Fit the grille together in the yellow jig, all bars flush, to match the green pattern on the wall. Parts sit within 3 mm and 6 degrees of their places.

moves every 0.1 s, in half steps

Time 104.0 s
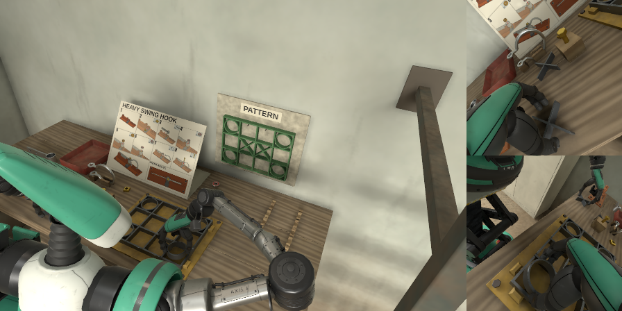C536 R464698403502599483401505516055t515511624i524581625m506582625r490543556l478542551e537643344 L344704444500600500458500409055t515488624i523418626m506419625r490460566l478461559e289680355

R497502501501500503500 L500508500t500496500i500505500m500505500
R502504501502500505500 Lt500496500i500505500m500505500
R506502501503500508500 Lt500496500i500505500m500505500
R507502503505500509500 Lt500496500i500505500m500505500
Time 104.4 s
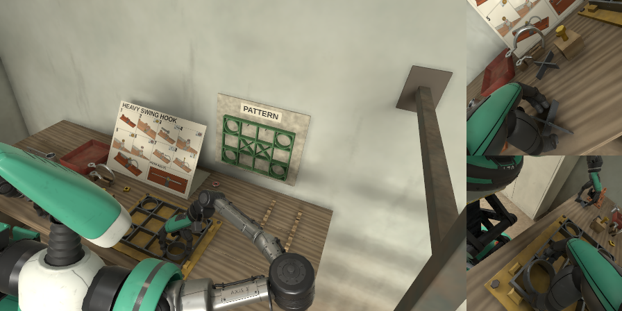C536 R464699403500599484401502515055t515511624i524581625m506582625r490543556l478542551e538645343 L344705444500600500458500409045t515484624i523423626m506425625r490460566l478461559e289680355

R505502504 Lt500496500i500505500m500505500
R503504504 Lt500496500i500505500m500505500
R500504500505500498500 Lt500496500i500505500m500505500
R499504497511500494500 Lt500496500i500505500m500505500
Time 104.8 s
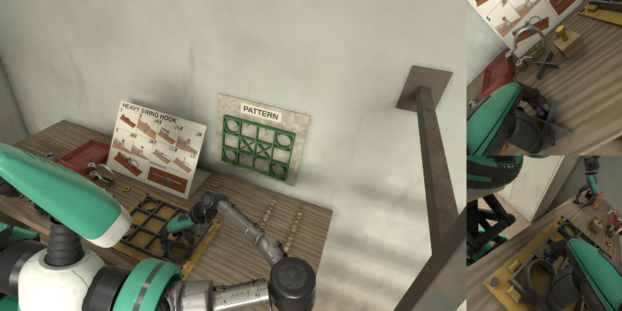C536 R465700404497599486401499515055t516511624i524581625m506582625r490543556l478542551e538646341 L344705444500600500458500409033t515479624i523430626m506432625r490460566l478461559e289680355

R497504492517500492500 Lt500496500i500505500m500505500
R495504491519500491500 Lt500496500i500506500m500505500
R497504492514500493500 Lt500495500i500506500m500505500
Lt500495500i500506500m500505500
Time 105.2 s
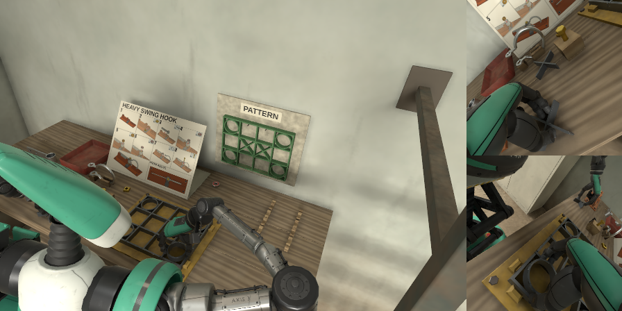C536 R464700403502600498401502516055t515511624i524581625m506582625r490543556l478542551e539648337 L344705444500600500458500409022t515474624i523436626m506438626r490460566l478461559e289680355

Lt500495500i500506500m500506500
Lt500496499i500503499m500502499
Lt501488496i499506497m500505497r500499498l501500499
Lt502480493i499509496m499507495r500500497l501500497
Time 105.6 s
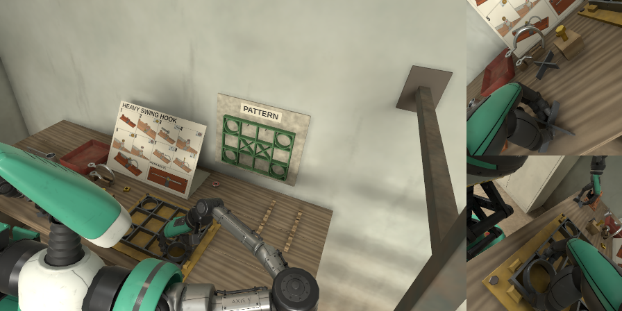C536 R464700403502600499401502516055t515511624i524581625m506582625r490543556l478542551e539648337 L344705444500600500458500409016t515471624i523440625m507441625r490460565l479461559e289680355

L500498500i499508497
Lt502482495i499509498m499508497r500500497
Lt502483495i499509497r500500497l500500498
Ll500500498
